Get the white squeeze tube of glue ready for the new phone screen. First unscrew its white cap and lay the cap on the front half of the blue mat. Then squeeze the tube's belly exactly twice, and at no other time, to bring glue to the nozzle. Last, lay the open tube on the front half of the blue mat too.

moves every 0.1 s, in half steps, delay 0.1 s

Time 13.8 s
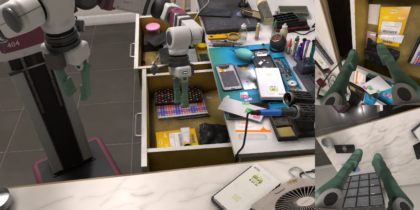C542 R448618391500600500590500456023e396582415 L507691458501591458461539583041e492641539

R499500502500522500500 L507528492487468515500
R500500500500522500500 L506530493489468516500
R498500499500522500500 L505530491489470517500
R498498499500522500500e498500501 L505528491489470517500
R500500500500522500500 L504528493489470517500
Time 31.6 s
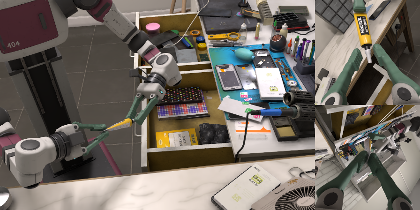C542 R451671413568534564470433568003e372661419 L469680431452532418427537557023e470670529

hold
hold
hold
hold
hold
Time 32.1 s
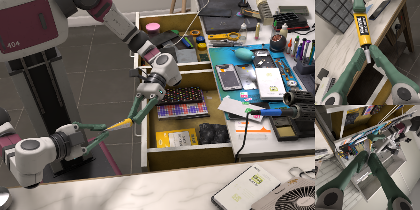C542 R451671413569534564470433568003e372661419 L469680431452532418427537557011e470670529

hold
R499500502484492485500
R499500502465482469500
R500500500449474454500 L500498500
R500500500438468442500
R498500499431466436500 L502498499
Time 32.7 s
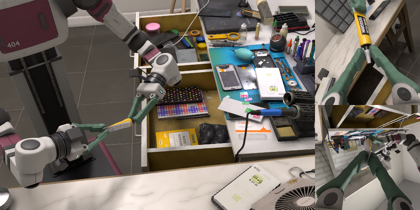C542 R451671413569534565441474576003e372661419 L469680431452532418427537557011e470670529

R498502499429466435500 L502496499
R500502500431466436500
R500500500431466436500
R500500500429466435500 L500498500500500500500
R500500500429466435500
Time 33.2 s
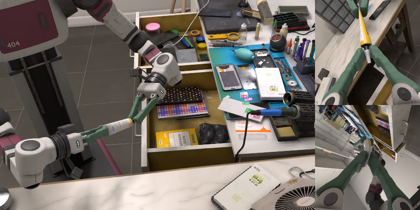C542 R451671413568534565429552548003e372661419 L469680430452532418427537558011e470670528

R500500500429466435500
R500500500431466436500
R499500502432466434500
R499500502432466434500
R499500502430464434500
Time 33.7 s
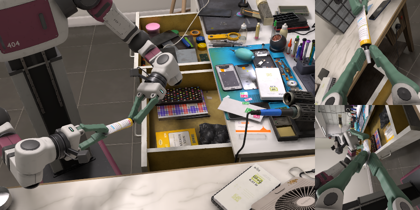C542 R451671413569534564473594479003e372661419 L469680430452532419427537558011e470670528

R500500500431464436500 L500500500
R499500502431466436500
R499500502431466436500
R499500502431464436500 L500500500
R500500500429464435500
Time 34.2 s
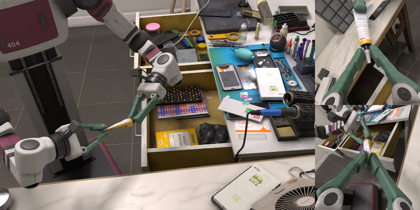C542 R451671413569534564540557428003e371662420 L469680431452532419427537558011e470670528

R500500500429464435500
R500500500431464436500
R500500500431466436500
R499500502431466436500
R499500502429466435500
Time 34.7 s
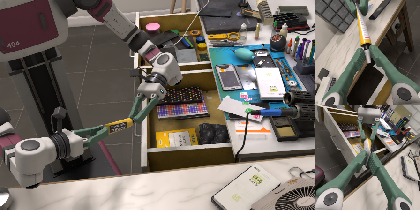C542 R451671413568534565573463442003e372661419 L469680431452532419427537558011e470670528

R499500502433466437500 L499500502
R500500500444472448500 L501500502
R500500500457480460500 L503502503
R500500500477488479500 L503502503
hold
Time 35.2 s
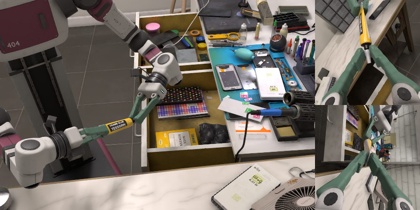C542 R451671413569534564555418484003e372661419 L470680431452532419427537558011e470670529

R500498500498500499500
hold
hold
L514506515
L531514528
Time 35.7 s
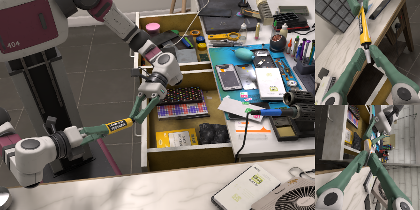C542 R451671413568535564555417486003e372661419 L470681431452532419427537558011e470670529

L544518536504494501500
L550516536506486502500
L552508528509478505500
R498500499 L551500519515470506500
L552498515517466507500
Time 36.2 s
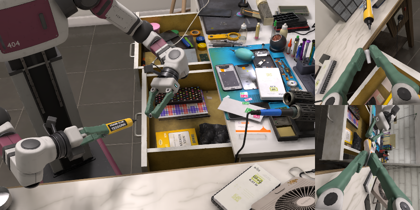C542 R451671414568535564555418486003e372661419 L485684440464538415418530548011e475663539

L552498515515466506500
L551498517515464506500
L553498520514464508500
L552498522514466508500
L551498523515466506500
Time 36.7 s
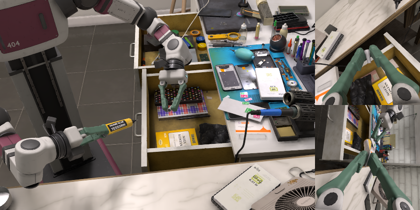C542 R451671413568535564555418486003e372661419 L498684445487547413405519525011e478656545

L555498525513464506500
L556500529512464508500
L556500531512464508500
L555500533512464508500
L556502537510464507500
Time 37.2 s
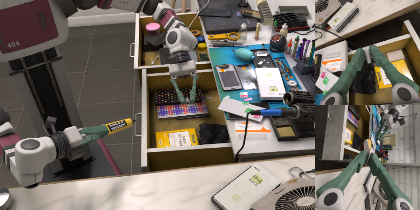C542 R451671413568535564555418486003e372661419 L513683453512558419401511494011e484644551

L557502542510464507500
L556502544508462507500
L555502545508462509500
L554504549508462509500
L553506553508462507500
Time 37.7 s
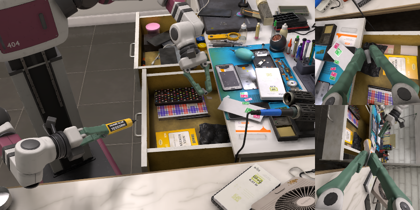C542 R451671413568535564555418486003e372661419 L528684464533566432408506461011e489629554

L552504557507462506500
L553504561505462506500
L550506565503460505500
L546508570503460505500
L543508573503460505500
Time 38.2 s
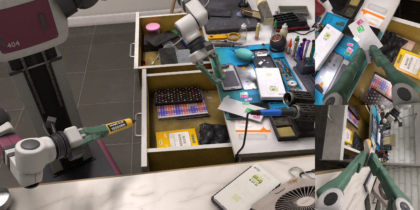C542 R451671413568535564555418486003e372661419 L542686481551571451427504431011e492616553

L541508574501460502500
L538508578501460502500
L535508581499460502500
L530510582500460500500
L525510585500462500500
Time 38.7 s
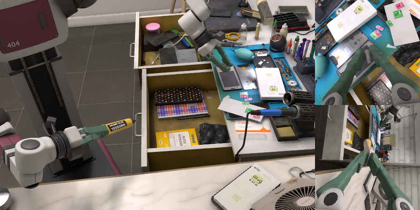C542 R451671413568535564555418486003e372661419 L553688503563572472457503410011e492607553

L521510585499462498500
L518512589499460498500
L515512590497460497500
L511510589497462495500
L509510584497464495500
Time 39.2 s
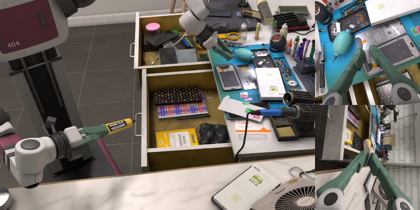C542 R451671413568535564555418486003e372661419 L558691527571570495492502400011e491605554

L507508575497468495500
L505506556499476498500
L501504538501484498500
L501502519501492498500
hold
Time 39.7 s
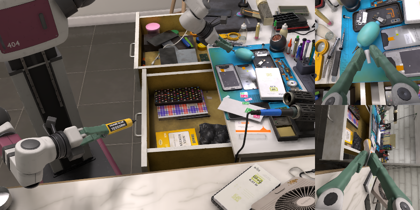C542 R451671413568535564555418486003e372661419 L560693543572568511514500401011e489607557

hold
hold
hold
L509516498
L518536497
L520546497
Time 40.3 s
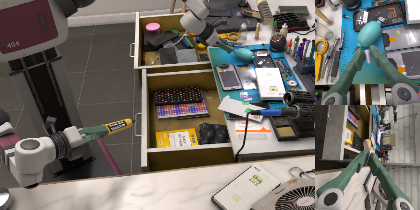C542 R451671413568535564555418486003e372661419 L561695542572568511515500401011e489610558

L515546498
L509536498
L502526499
L498512499
hold
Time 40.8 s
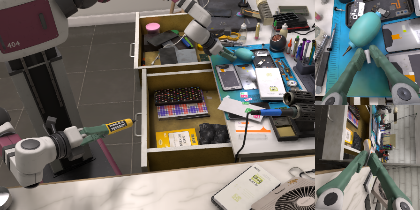C542 R451671413568535564555418486003e372661419 L564705542573568511515500401011e486627559

hold
hold
L500500500500500500511
hold
hold
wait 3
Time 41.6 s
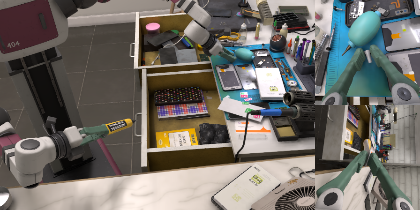C542 R451671413568535564555418486003e372661419 L564705542573568511515500401016e486627559

hold
hold
L498490501
L493470502
L487446494
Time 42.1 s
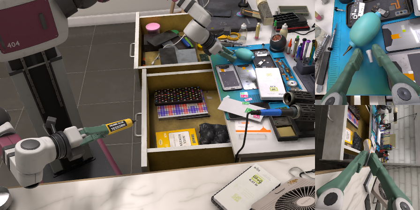C542 R451671414568535564555418486003e372661419 L563702542573568511515500401022e486623559

L482428484500504500500
R498500499504502501500 L478434460501514502500
R498500499508504507500 L482454426503526505500
R500500500515506513500 L486472406503534503516
R502498501520508518500 L486480400501538502500
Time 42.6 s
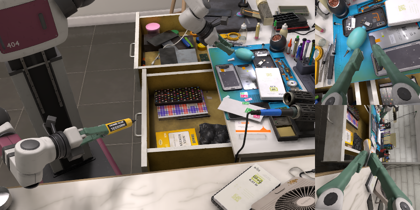C542 R451671414568534564557420481003e372661420 L559688530572569502501501400022e491603554

R500498500523510521500 L483482401501538502500
R498500499523512521500 L480480405501538502500
R498500499523512521500 L478480406502538501500
R500500500523512521500 L473482409500538500500
R500500500523512521500 L470482412500540500500
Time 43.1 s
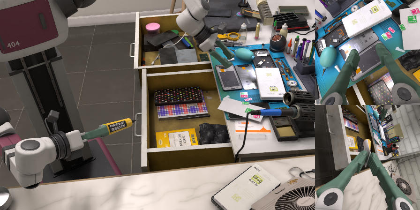C542 R451671413568534565569442457003e372661419 L553683501566570475462503407038e494600549

R500500500523512521500 L467482415500540500500
R500498500522510519500 L460482415499538498500
R500498500516508515500 L457484421497538497500
R498500501510506509500 L454484424497538497500
R498500501505502504500 L451484427497538497500
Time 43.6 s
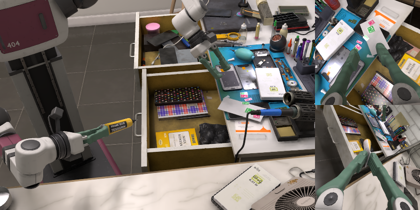C542 R451671413569534564573462443003e372661419 L542678479555569453432504427038e494603549

L446484430495538496500
L443484433493538494500
L439486438494538492500
L438486442494538492500
L435486445493538494500
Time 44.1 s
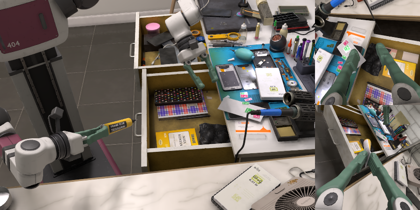C542 R451671413568534565573463443003e372661419 L526674461538564433411506455038e494613550

L432486449493538494500
L431486451492538491500
L431486452490538491500
L429488456490538491500
L428490462490536491500
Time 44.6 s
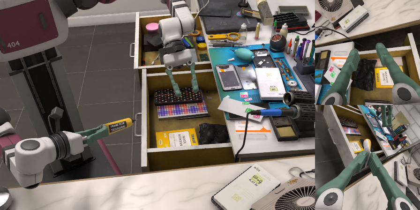C542 R451671413568534565573463443003e372661419 L509671448518557420402510485038e492625550

L429488465490536493500
L429488465488536492500
L430490469488536490500
L431490471488536490500
L433490474488536492500
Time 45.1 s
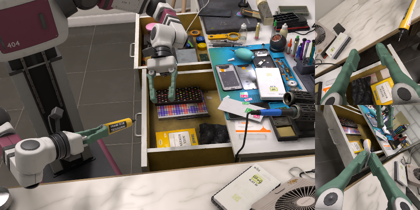C542 R451671413568534565573463443003e372661419 L490668439494548412403518516038e487643547

L434492476488536492500
L433492478486536492500
L435492481485536494500
L437492481485536494500
L439492482486534492500
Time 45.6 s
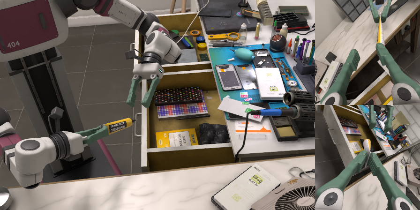C542 R451671413568534565573463443003e372661419 L470666432465537414417530547038e479661536

L444502477490530493500
L455520468493522496500
R500500500500500500500 L470532462494512498500
L482536461
L489534466
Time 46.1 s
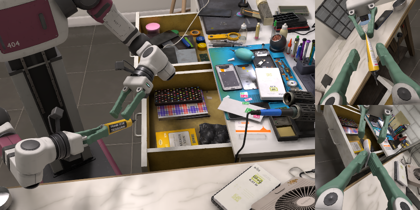C542 R451671413568534565573463443003e372661419 L459671423452532418427537557038e469672522

L492530471
L495520482
L498508493
hold
hold
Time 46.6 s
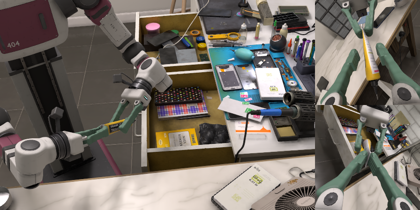C542 R451671414568534565573463443003e372661419 L458676419452532418427537557038e465675517

hold
hold
L500500500500500500462
hold
hold
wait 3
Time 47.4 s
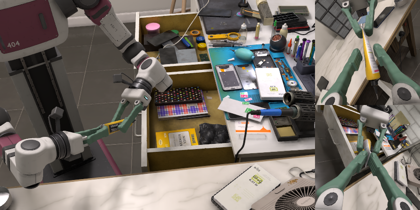C542 R451671414568534565573463443003e372661419 L458676419452532418427537557023e465675517

hold
hold
hold
hold
hold
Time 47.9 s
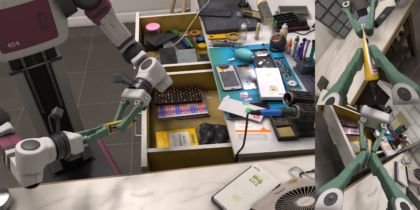C542 R451671414568534565573463443003e372661419 L458676419452532418427537557010e465675517

hold
L499500502500502500513
hold
hold
hold
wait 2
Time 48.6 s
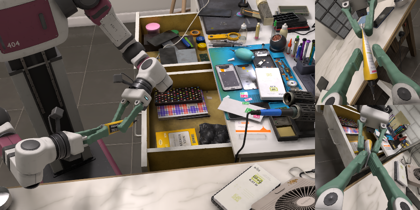C542 R451671413568534565573463443003e372661419 L458676419452532419427537558023e465675517

L500498500500500500477
hold
hold
hold
hold
hold
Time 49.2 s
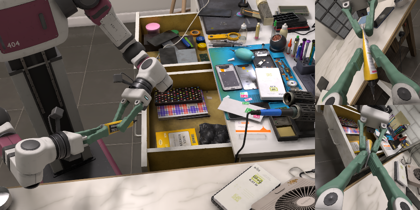C542 R451671414568534565573463443003e372661419 L458676419452532418427537558012e465675517

hold
hold
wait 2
L498500501500500500520
hold
hold
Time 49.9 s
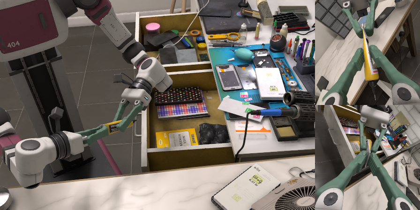C542 R451671414568534565573463443003e372661419 L458676419452532418427537557010e465675517

L500500500
hold
L500500500
hold
hold
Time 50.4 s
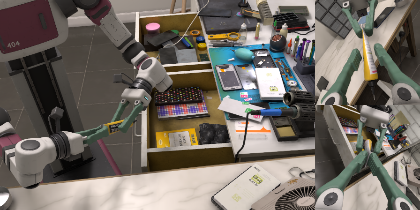C542 R451671413568534565573463443003e372661419 L458676419452532418427537557030e465675517

R500498500508504509500 L508502507498502499512
R500498500523512521500 L522508519494506500500
R500500500541520539500 L529510527491506502500
R499500502557528554500 L529508527491506502500
R500500500565532561500 L522506519493504502476
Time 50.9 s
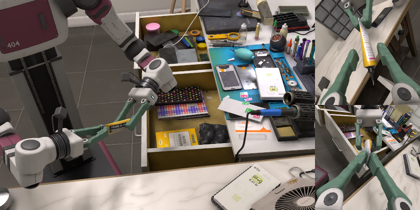C542 R451671413568535565571493429003e372661419 L463677423449528419429539558042e467674520

R500500500567534563500 L508504509
R498500499569534564500
R498500499569536564500
R500500500560532557500
R500498500549524546500
